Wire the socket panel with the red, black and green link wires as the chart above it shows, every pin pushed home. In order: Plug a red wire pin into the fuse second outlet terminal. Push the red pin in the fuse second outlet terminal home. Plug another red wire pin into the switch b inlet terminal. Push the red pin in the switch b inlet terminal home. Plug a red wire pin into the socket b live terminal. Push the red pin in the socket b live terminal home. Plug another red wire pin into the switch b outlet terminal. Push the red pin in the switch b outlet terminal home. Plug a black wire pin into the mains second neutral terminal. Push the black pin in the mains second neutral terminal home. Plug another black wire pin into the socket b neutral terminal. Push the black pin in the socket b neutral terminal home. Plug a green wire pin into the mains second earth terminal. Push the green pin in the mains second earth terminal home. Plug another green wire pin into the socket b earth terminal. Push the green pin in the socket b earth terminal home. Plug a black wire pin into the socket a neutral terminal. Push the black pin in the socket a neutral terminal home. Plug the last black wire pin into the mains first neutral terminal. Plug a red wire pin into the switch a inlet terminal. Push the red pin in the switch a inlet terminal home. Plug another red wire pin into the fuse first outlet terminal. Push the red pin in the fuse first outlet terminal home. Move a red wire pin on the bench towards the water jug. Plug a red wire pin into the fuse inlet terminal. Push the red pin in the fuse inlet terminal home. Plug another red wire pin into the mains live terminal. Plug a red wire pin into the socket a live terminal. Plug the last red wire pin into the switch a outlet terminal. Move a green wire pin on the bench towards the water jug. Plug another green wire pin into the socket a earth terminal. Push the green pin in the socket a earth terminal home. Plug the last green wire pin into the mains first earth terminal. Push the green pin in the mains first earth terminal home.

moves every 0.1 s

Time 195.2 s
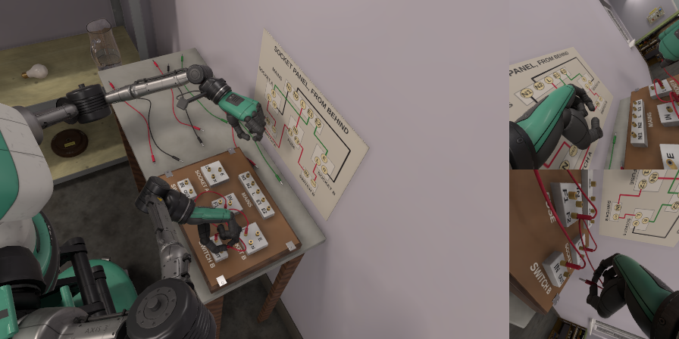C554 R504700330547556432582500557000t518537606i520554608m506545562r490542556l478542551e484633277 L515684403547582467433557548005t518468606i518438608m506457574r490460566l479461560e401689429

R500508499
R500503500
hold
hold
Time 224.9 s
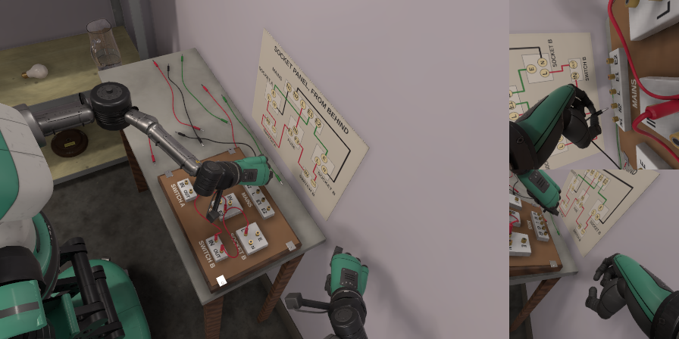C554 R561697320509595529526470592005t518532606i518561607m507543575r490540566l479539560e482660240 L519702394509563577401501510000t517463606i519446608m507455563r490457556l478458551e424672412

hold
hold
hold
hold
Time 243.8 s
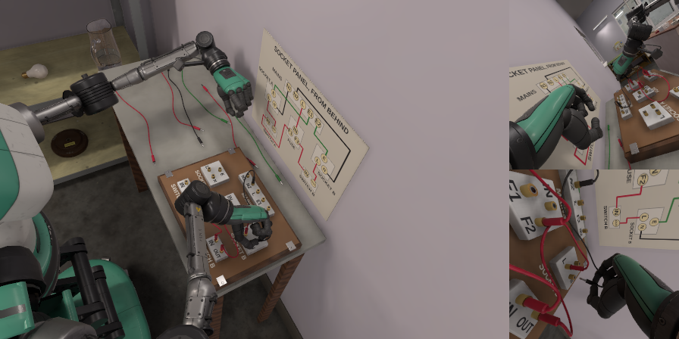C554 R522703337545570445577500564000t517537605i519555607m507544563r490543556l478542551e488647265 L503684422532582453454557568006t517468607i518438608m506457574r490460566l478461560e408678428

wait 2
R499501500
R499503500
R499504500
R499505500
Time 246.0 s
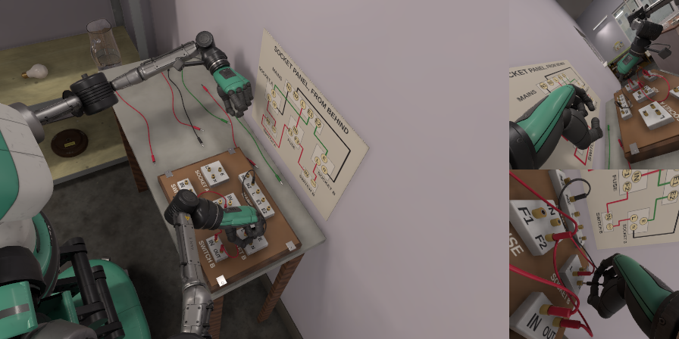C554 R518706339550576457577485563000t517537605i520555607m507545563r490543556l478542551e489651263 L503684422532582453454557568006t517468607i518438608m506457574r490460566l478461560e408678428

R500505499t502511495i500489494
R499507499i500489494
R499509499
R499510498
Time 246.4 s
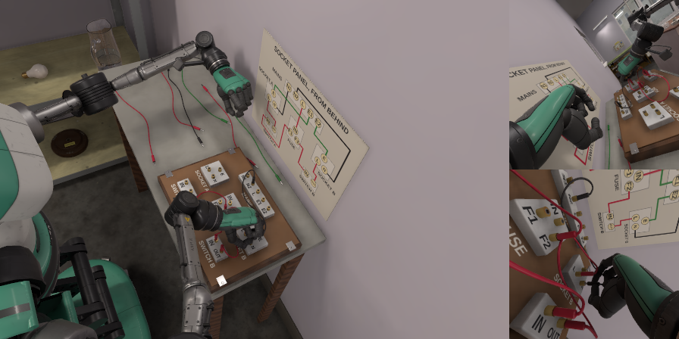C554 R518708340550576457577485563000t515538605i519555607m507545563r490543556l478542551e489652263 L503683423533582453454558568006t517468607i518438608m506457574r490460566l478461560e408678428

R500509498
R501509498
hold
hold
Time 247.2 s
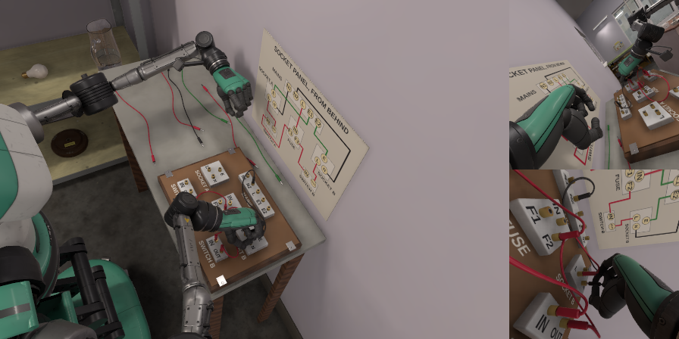C554 R518709340550576458577485562000t515538604i519555607m507544564r490542557l478541551e489652263 L503684422532582453454558568006t517468607i518438608m506457574r490460566l478461560e408679428

R500499500t503494503i499507501l501498507e499495501
R500495501501499501500t501495502i499506502m500500507r500500502
R499489502506499503500i499503501r500500502
R497489502510498506500i500500501m500501504r500500502
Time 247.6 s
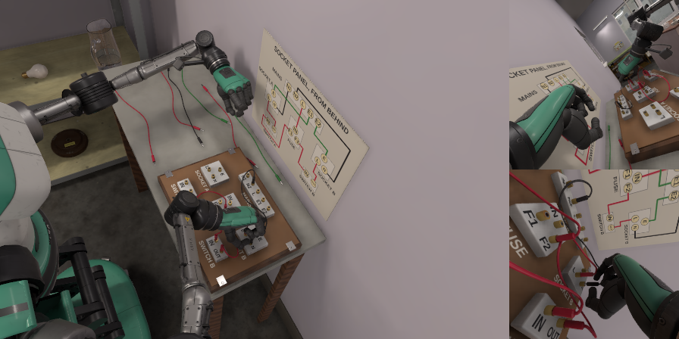C554 R518707340548578460576485563006t518532607i518563608m506543574r490540563l479539559e489651262 L503683422532582452454558568006t517468607i518438608m506457574r490460566l478461560e408678428

R499485505514497508500i500499500m500501503r500500502
R501486507515497509500m500500501r500500502
R505490509516497510500m500500499
R510494511516497510500t500501499m500500498
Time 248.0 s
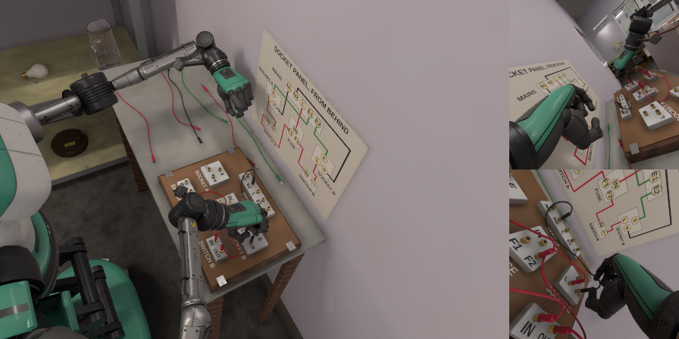C554 R518702344538590479576482563006t518531607i518562608m506544576r490540566l479539559e487652253 L503684422532582452454558568006t517468607i518438608m506457574r490460566l478461560e408678428

R514496511516496510500
R516497508516496509500t500501500
R514500501515497509500
R510502496513498507500
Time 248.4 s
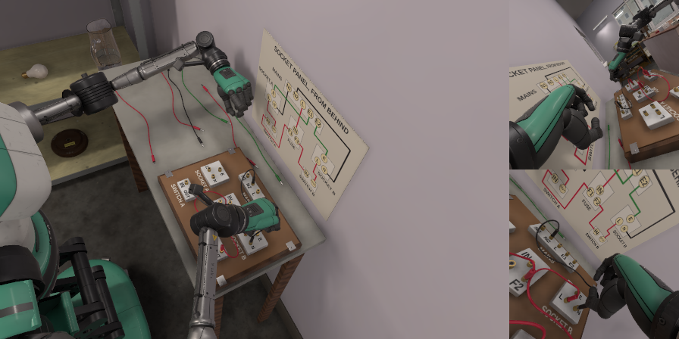C554 R523702348525597501576480562005t518532606i518562608m506544575r490540566l479539559e485656246 L503684423532582453454558568006t517468607i518438608m506457574r490460566l478461560e408678428

R505505495508498505500
R502507497504499502500
R500510498e499500498
R498512499t500499500
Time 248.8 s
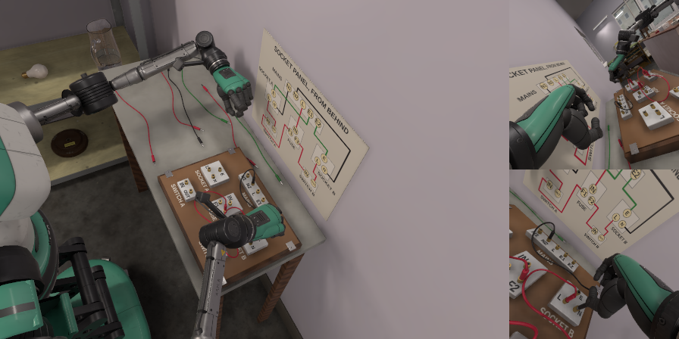C554 R524704347521597509576478561004t517533606i518562608m506544575r490540566l479539559e483658243 L503683422533582453454558568006t517468607i518438608m506457574r490460566l478461560e408678428

R498514499
R499517499t501497501
R501517499500500500500
R501518499t501496502
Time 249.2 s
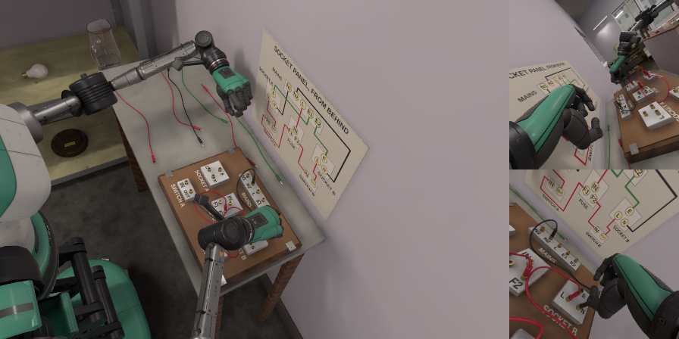C554 R524705347520597509576478562003t516535605i518562608m506544575r490540566l479539559e484658243 L503683422533582453454558568006t517468607i518438608m506457574r490460566l478461560e408678428

R501519499
Rt502494503
Rt503494504
Rt503493504
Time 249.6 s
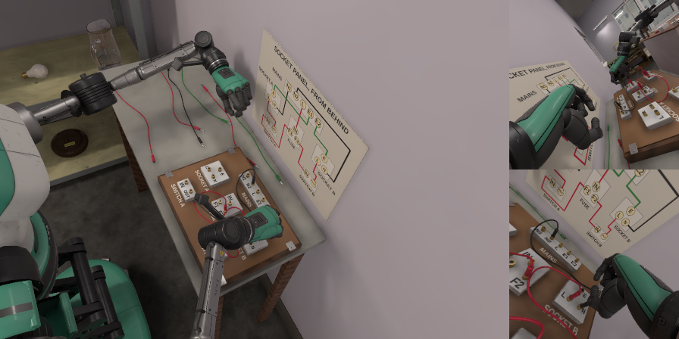C554 R523706347520598509576479562003t516535604i518562608m506544575r490540566l479539559e484658243 L503683422533582453454558568006t517468607i518438608m506457574r490460566l478461560e408678428

R502518498t504489504i500503499
R502517498t503482504i499508500 L502502502500498501500
Rt502476503i498513499 L501503503500495502500
R500515498t501468505i498516504 L500506505500491503500
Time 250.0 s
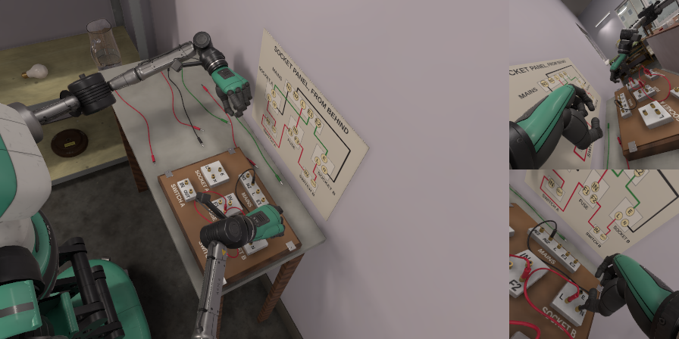C554 R524705348519598509576479562016t517527606i517572608m506544575r490540566l479539559e484658243 L503684423533582454450557565006t517468607i518438608m506457574r490460566l478461560e406680429

R498514497t500471505i498513506 L499507507499488504500
R498511497t501472503i499507505 L498509508499485505500
R498510496t500474501 L498510508499483506500e473509514
R497507496t500475500 L497510508499482506500
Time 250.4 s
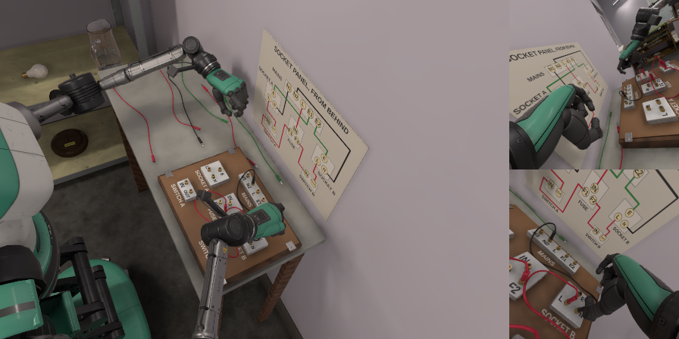C554 R525704348519598509576480562033t517514610i515582614m506544575r490540566l479539559e484657244 L502689427536584461432553551006t517468607i518438608m506457574r490460566l478461560e397684434

R497505496 L497510509498482506500
R497502496t499477499 L496510508499482506500
R497500496t498478499 L496510508499482507500
R496498496t498480499 L496509508499482506500
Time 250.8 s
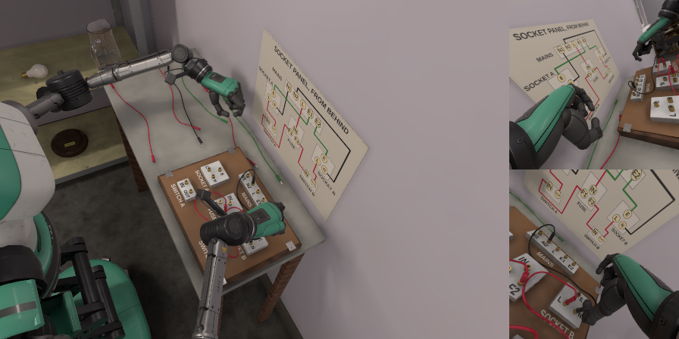C554 R524703348520598509576479561039t518508612i515582614m506544575r490540566l479539559e484657243 L500693432537587468417547530006t517468607i518438608m506457574r490460566l478461560e386686438

R496496496t497485499 L496510509499482506500
R497493496t497487499 L495510509499481506500
R498488495500499500500t497490499 L495509508499481506500
R501479491500498499500t497493498 L495508507499482506500
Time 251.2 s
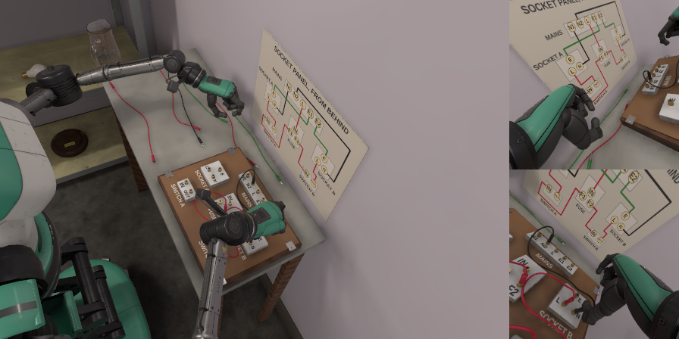C554 R525700348520597510576478562043t516504613i515582614m506544575r490540566l479539559e484657243 L499698436537590477408539505006t517468607i518438608m506457574r490460566l478461560e379685440

R506471487501497499500t496495498 L495508508499482506500
R516473482502495500500t499504500e490493484 L495510509499482507500
R525478478502494500500t501508501 L497513510499482507500
R533486472502493499500t501508501 L498512510499482507500
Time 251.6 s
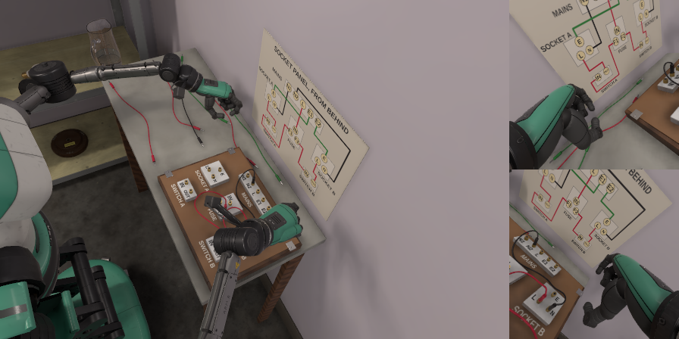C554 R532689340520597514571476566041t514507612i515582614m506544575r490540566l479539559e480655236 L497702440534593484407530481006t517468607i518438608m506457574r490460566l478461560e376683441

R536496467502493499500 L497511509499482507500e500495501
R539504464503493499500t500503500 L496510509499481507500
R540508464503493499500 L496510509499481506500
R540512464503493499500 L497511509499482506500
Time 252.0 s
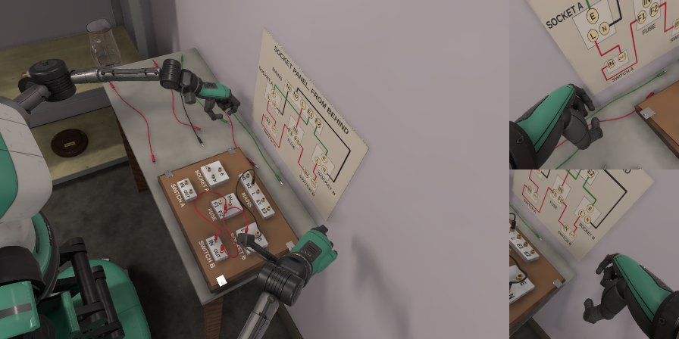C554 R549691326519596520563472572036t515511613i515582614m506544575r490540566l479539559e476659230 L495707444528595490413521456006t517468607i518438608m506457574r490460566l478461560e376681441

R539513465502494499500 L497511509499482507500
R536513468502494499500 L497510509499482507500
R530511473502495498500 L497510510499482507500
R522509480501496498500 L497511510499482506500
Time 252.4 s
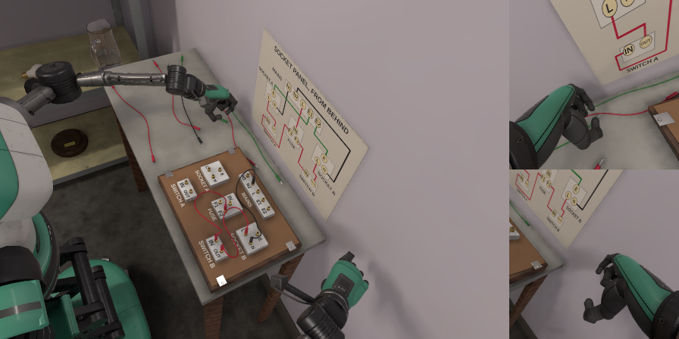C554 R562696315518595524558470576036t515512612i515582614m506544575r490540566l479539559e476662230 L494711448522597494424513437006t517468607i518438608m506457574r490460566l478461560e380682440

R514506487501497499500 L497511510499482506500
R507502494 L496511509499482507500
L496510509499482507500
L497510508499484506500e515498495
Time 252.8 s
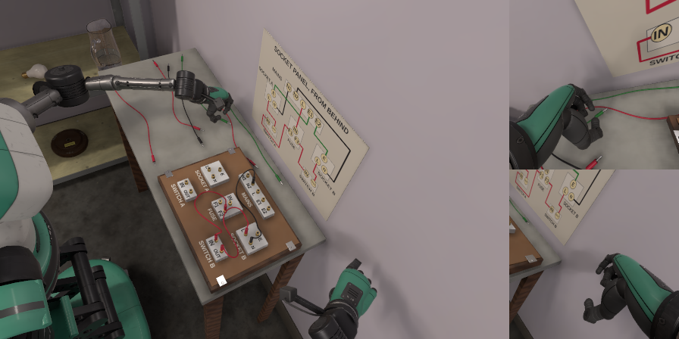C554 R566697312518595526555468577036t515512612i515582614m506544575r490540566l479539559e477663231 L492716453513599497445505417006t517468607i518438608m506457574r490460566l478461560e386683439

L498510507500486505500e514498496
Re500497500 L498510506500490504500
L499510503500494503500
L499506502500497501500
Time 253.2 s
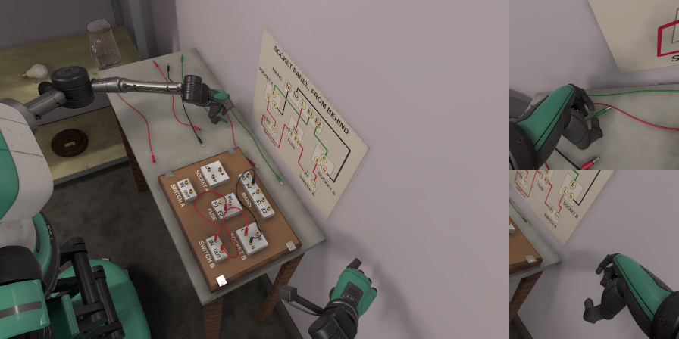C554 R566697312519595526555468577036t515512612i515582614m506544575r490540566l479539559e477662231 L491720455509600497455502411006t517468607i518438608m506457574r490460566l478461560e390682437

R499501500 L499506500
hold
hold
hold
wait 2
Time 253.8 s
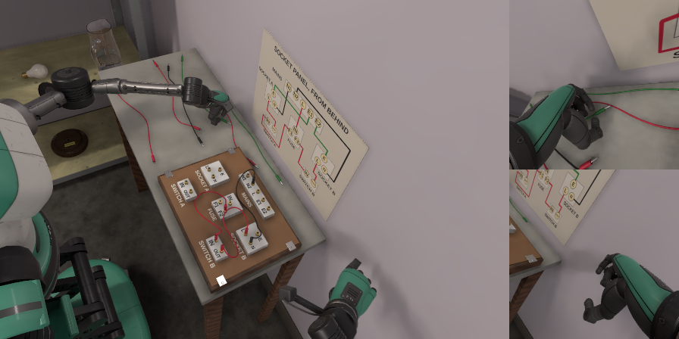C554 R566697312519595526555468577036t515512612i515582614m506544575r490540566l479539559e477662231 L491721455508600498456502410006t517468607i518438608m506457574r490460566l478461560e390683437

L502502501
L503504503500501500500
L504507504500502501500
L503508504
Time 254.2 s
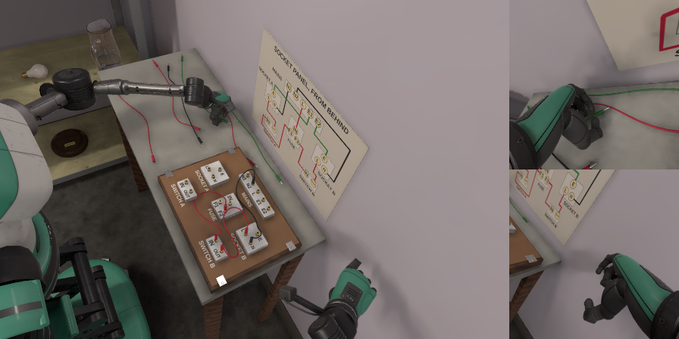C554 R566697312519595526556468577036t515512612i515582614m506544575r490540566l479539559e477662231 L492723456508600497455501411006t517468607i518438608m506457574r490460566l478461560e391683436

L503508503500501500500
L502507502
L501505502
L500503501
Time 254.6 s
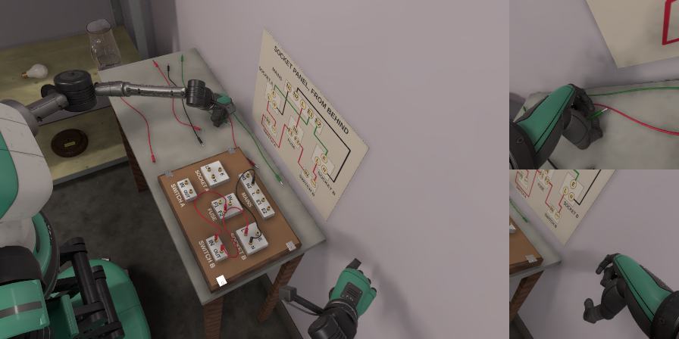C554 R566697312519595526555468577036t515512612i515582614m506544575r490540566l479539559e477662231 L493726457508600497454501411006t517468606i518438608m506457574r490460566l478461560e392684436

hold
L500501500
hold
hold
Lt500495500i500505500
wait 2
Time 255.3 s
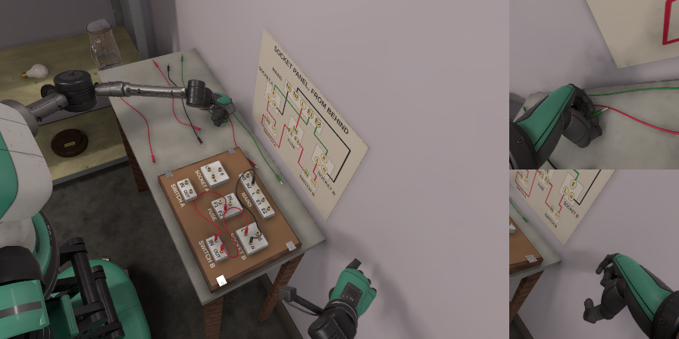C554 R566697312519595526556468577036t515512612i515582614m506544575r490540566l479539559e477662231 L493726457508600497454501411000t517464606i518442608m506457574r490460566l478461560e392685436

Li500505500
hold
Lt500499500i500505500
Lt500501499i500502499r500500499l501500499
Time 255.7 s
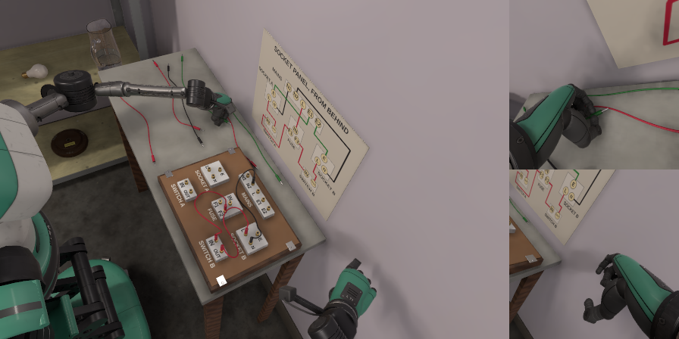C554 R566697312519595526555468577036t515512612i515582614m506544575r490540566l479539559e477662231 L493726457508600497454501411000t517463607i519445608m506457574r490460566l478461560e392684436

Lt501497498i501504498m500500498r500500498l501500498
Lt501494497i501506497m500500497r500500497l501500497
Li501506497m500500497r500500497
Lm500500497r500500497l501500497
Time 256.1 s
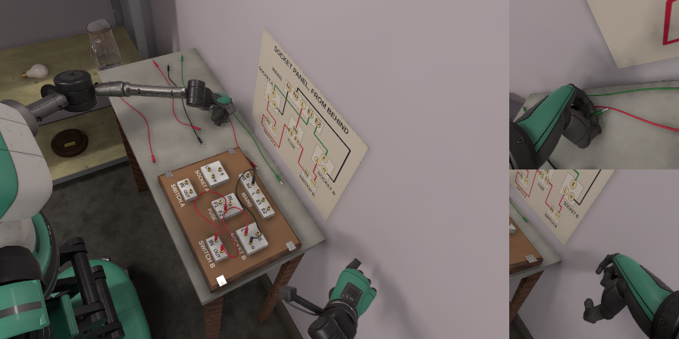C554 R566697312519595526555468577036t515512612i515582614m506544575r490540566l479539559e477662231 L493726457508600497454501411000t518463606i519445608m506457571r490460563l479461557e392685436

Li501506497m500500497r500500497
Lm500500497r500500497l500500498
Lm500500497r500500497l500500498
hold
Lm500500497r500499497l500499498
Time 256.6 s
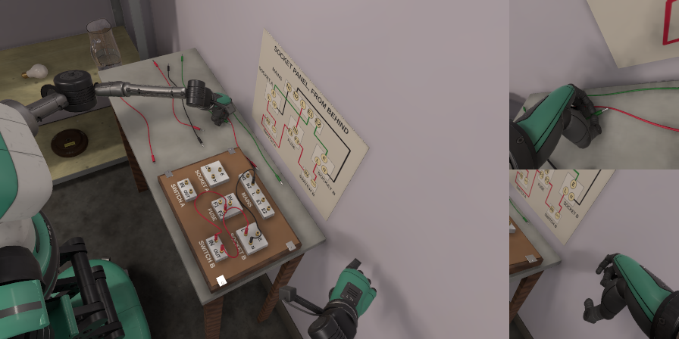C554 R566697312519595526555468577036t515512612i515582614m506544575r490540566l479539559e477662231 L493726457508600497454501411000t518463606i519445608m506456567r490460559l479461554e392685436

hold
Lm500500497l500499498
hold
Rt501505494i501495494 L500500500m500499498r500499499l500499499
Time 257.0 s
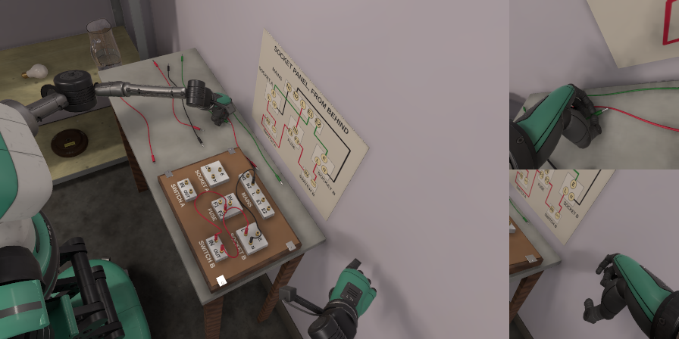C554 R566697312519595526555468577036t515512612i515582613m506544575r490540566l479539559e477662231 L493726457508600497454501411000t518463606i519445608m506456564r490459557l478459552e392685436

Rt502511494i502489494 L500497500
Rt502511495i502489495 L500492498500501500500
Rt502510498i501491499 L502485494501502501500r499499499
Rt501509499i501490500 L504478489504504502500
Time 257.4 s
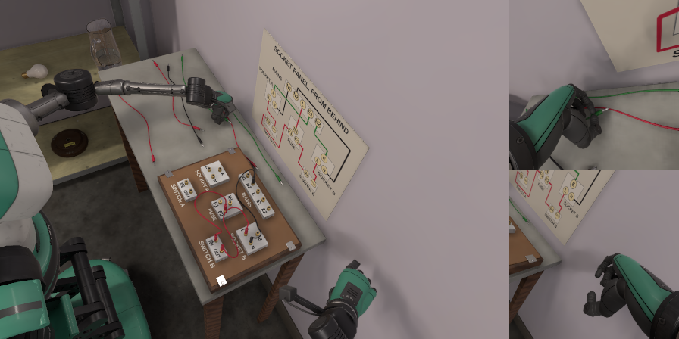C554 R566697312519595526555468577017t517525606i517569608m506544575r490540566l479539559e477662231 L493722456507600498452502412000t518463606i519445608m506455563r490458556l478459551e392684436

Ri500495500 L507473482507507503500
Rt500504500i500495500 L510471476509510504500
Rt500500501i500499500 L512469470510513506500
Rt500497499i501495498m500500499r500500499 L513469467511514506500
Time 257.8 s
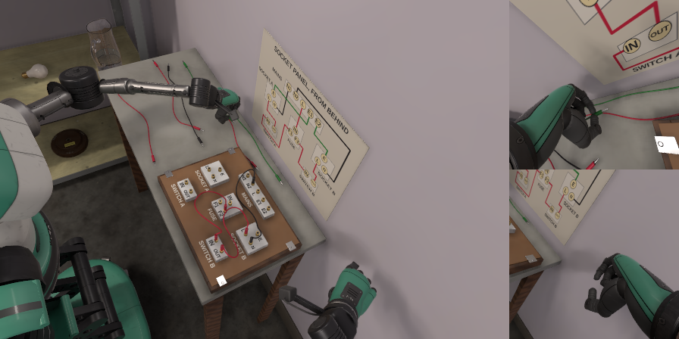C554 R566697312519595526556468577009t517529607i518563608m506544574r490540566l479539559e477662231 L498710446501599511439509422000t518463606i519445608m506455563r490458556l478459551e398679434

Rt500498500i500498500m499500500r500500501 L514468467512514506500e520482491
Rt500503500i500500501 L514469467512513506500e521481490
Rt500505499i500498499m500500499r500500499l500501499 L514470467512513506500e521482488
Rt500501500i500501500m501500500r500500499l500501500 L514475465511514506500
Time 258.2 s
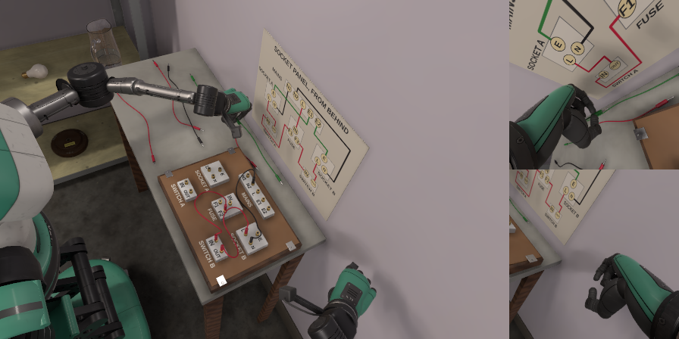C554 R566697312519595526556468577006t517531606i518561607m506544574r490540566l479539559e477663231 L504697432495596528424515437000t518463606i519445608m506455563r490458556l478459551e406672430

Rt500500499i500499500r500500499 L515479463511514506500
Rt501503499i501496499m500500499r500500499l500500499 L515487460511514506500
Rt500501500i500499500m499500500r500500501l500500501 L516493458512514505500
Rt500501501i500501500 L517497457512514505500
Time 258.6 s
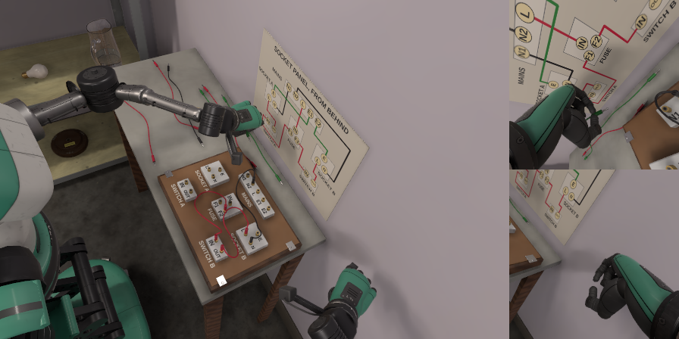C554 R566697312519595526556468577004t518533605i518559607m506544573r490540565l478539559e477663231 L511692416494589545411516457000t518463606i519445608m506455563r490458556l478459551e416668423

Rm500500501 L517499456512514506500e521491475
L517500456512514506500e521491473
L517500456511514505500e520492472
L517501456511514505500
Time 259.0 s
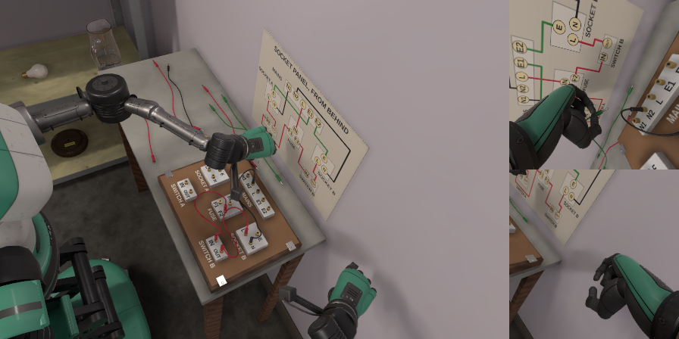C554 R566697312519595526556468577005t518532606i518561607m506544574r490540566l478540560e477663231 L518692401496581558404513475000t518463606i519445608m506455563r490458556l478459551e425665412

L517499456511514505500
L517501456512514506500
L516504458512513506500
L514509463511512505500
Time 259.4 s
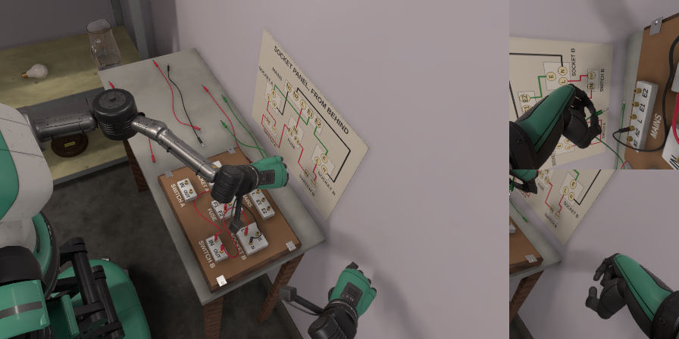C554 R566697312519595526556468577005t518532606i518561607m506544574r490540566l478540560e477663231 L527693382503569572400506498000t518463606i519445608m506455563r490458556l478459551e432664398

L511514471509511504500
L507518480506509503500e504504486
L503520489504506502500
L501516495
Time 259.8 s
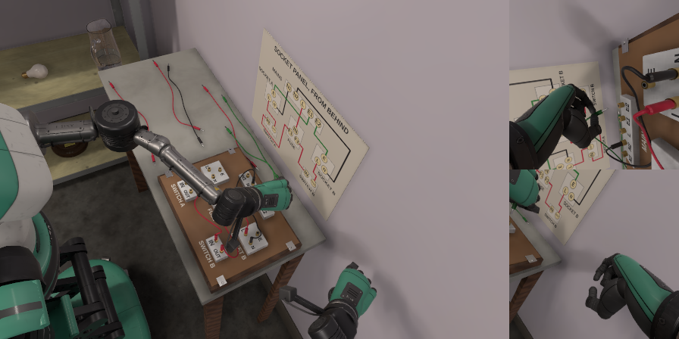C554 R566697312519595526555468577005t518532606i518561607m506544574r490540566l478540560e477662231 L530699375508563577400501509000t518463606i519445608m506455563r490458556l478459551e435665391

L500511498
L500504500
hold
hold
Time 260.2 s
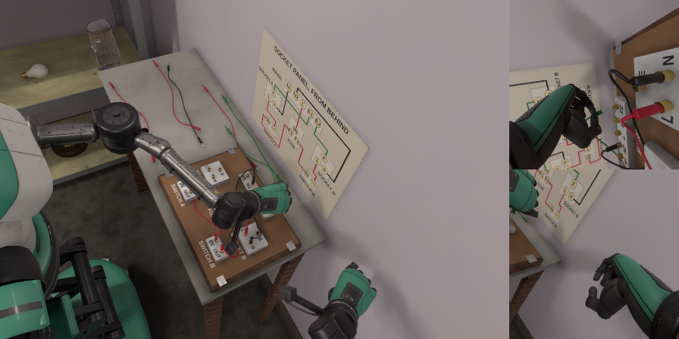C554 R566697312519595526556468577005t518532606i518561607m506544574r490540566l478540560e477662231 L530702374508563578400501510000t518463606i519445608m506455563r490458556l478459551e435667390

L500500500
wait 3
L499501500
L498502500
L498504500
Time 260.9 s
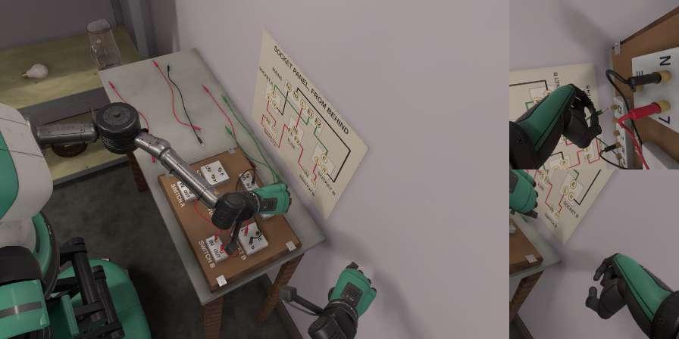C554 R566697312519595526556468577005t518532606i518561607m506544574r490540566l478540560e477662231 L530703374508563577400501510000t518463606i519445608m506455563r490458556l478459551e435667390

L499505500
L499506499
L499505498
L499503497
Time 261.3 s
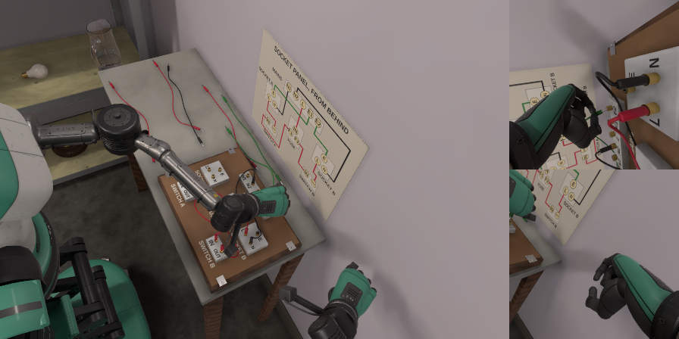C554 R566697312519595526555468577005t518532606i518561607m506544574r490540566l478540560e477662231 L530705374508563577400501510000t517463606i519445608m506455563r490458556l478459551e435669390

L499501497499501499500
L498500496495501497500
L498500495491501496500
L497499493488502495500
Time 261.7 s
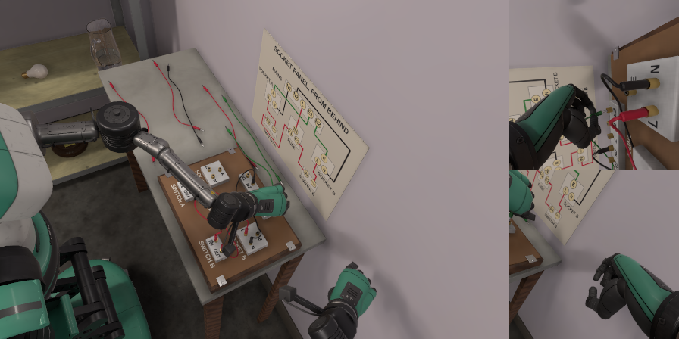C554 R566697312519595526555468577005t518532606i518561607m506544574r490540566l478540560e477662231 L530705372512568572401506511000t517463606i519445608m506455563r490458556l478459551e434669393

L497499493487502494500
L498500494489501495500
L498500495493500496500
L499500497496500498500
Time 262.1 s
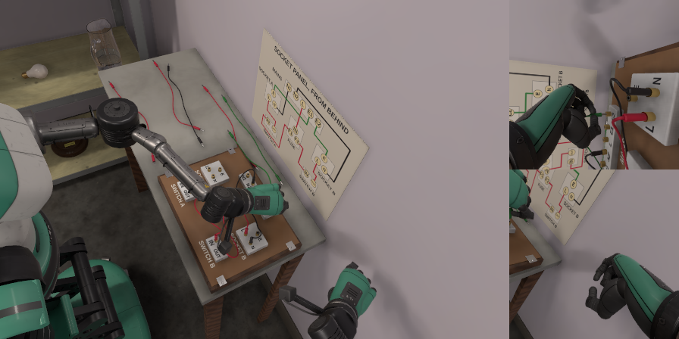C554 R566697312519595526555468577005t518532606i518561607m506544574r490540566l478540560e477662231 L529705370518576563402514511000t517463606i519445608m506455563r490458556l478459551e432671398

hold
hold
hold
L500501499t502493497i502508496r500499500
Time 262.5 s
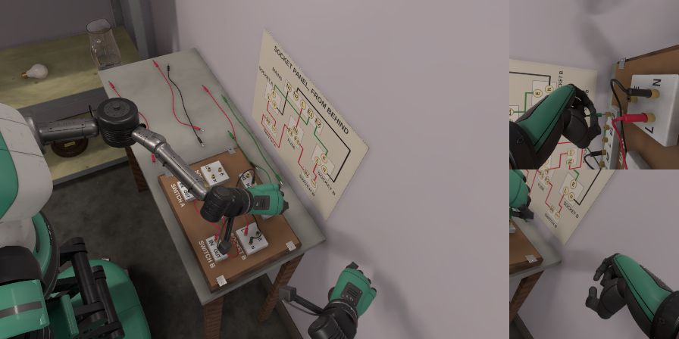C554 R566697312519595526555468577005t518532606i518561607m506544574r490540566l478540560e477662231 L529705370518577562402515510000t517463606i519445608m506455563r490458556l478459551e432671398

L500502499t502489494i502511493e500497501
L499504500
L499506501t503488494i501512493
L499507501i500512492
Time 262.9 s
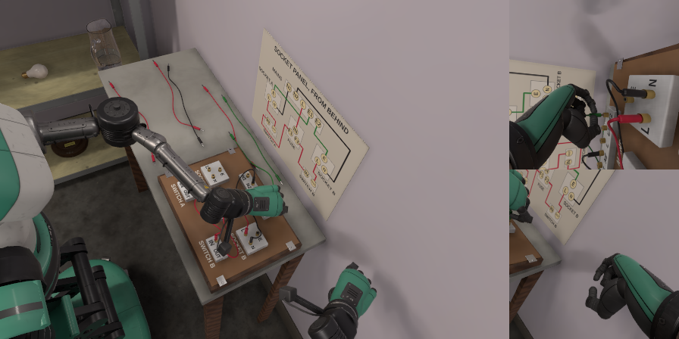C554 R566697312519595526556468577005t518532606i518561607m506544574r490540566l478540560e477663231 L529706369518577562402515511000t516462606i520445609m506455563r490457556l478459551e432671398

L499509501
L499509500
L500510500
hold
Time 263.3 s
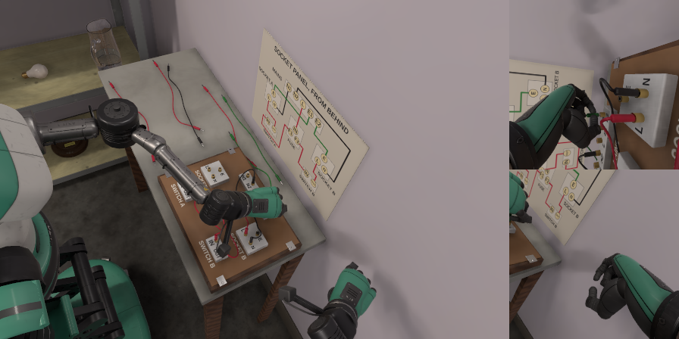C554 R566697312519595526555468577005t518532606i518561607m506544574r490540566l478540560e477663231 L529708369519576562402516511000t517462606i519445608m506455563r490457556l478459551e432672398

L499506501
L499504501
hold
Lt502489494i503512492
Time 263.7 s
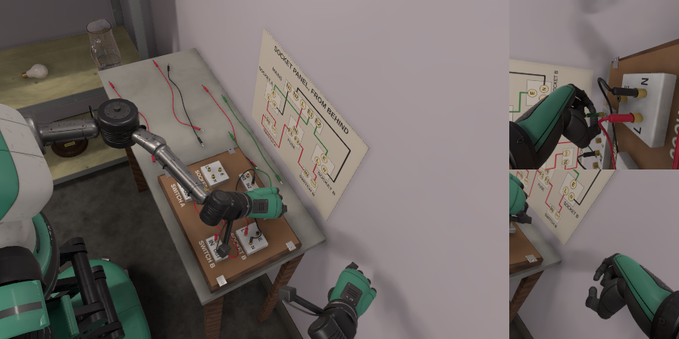C554 R566697312519595526555468577005t518532606i518561607m506544574r490540566l478540560e477663231 L529708369519576562402515511000t517462606i519445608m506455563r490457556l478459551e432672398

L500503501t502493496i502508495m500500502r500501502l500500501
L499502500t501500500i500500498m500501507r500503504l501502505
L499499500t501505501i500494499m500502507r500502508
L499496499498501500500t501506502i499494500m500499507r500501507l501502506
